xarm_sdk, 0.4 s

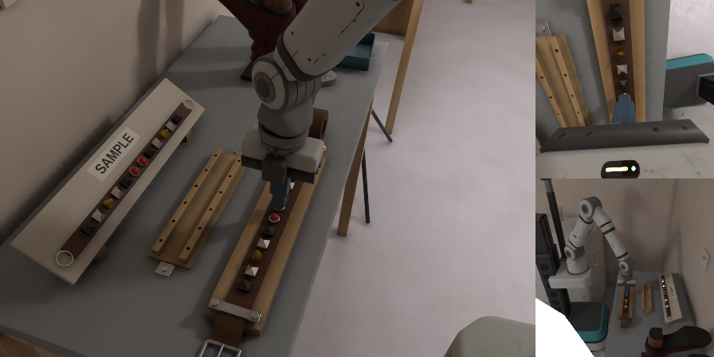R 429 -261 47, 2 0 -100, -100 10 -2, 0. Camera 329 241 586, 17 -70 -70, -97 -24 1
arm.set_servo_cartesian([429.2, -261.2, 47.2, -179.1, -0.1, -95.5])
arm.set_gripper_position(0)

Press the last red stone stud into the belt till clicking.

arm.set_servo_cartesian([428.2, -267.2, 52.0, -179.5, 0.0, -95.5])
